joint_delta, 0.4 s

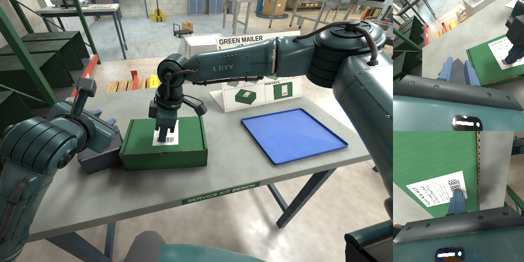R joints 103 20 -108 88 -72 64 -17, 497 -11 892, 5 25 -97, -98 18 0, 0. L joints 35 21 -33 133 5 -95 -2, 502 122 983, 88 -10 -46, -37 -74 -56, 28. Torso joints 314. Base. Camera 110 -20 1249, 73 -18 -66, -24 -97 0

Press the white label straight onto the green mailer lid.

R498499499498501500499500 L547441543456516314630504 B500500500
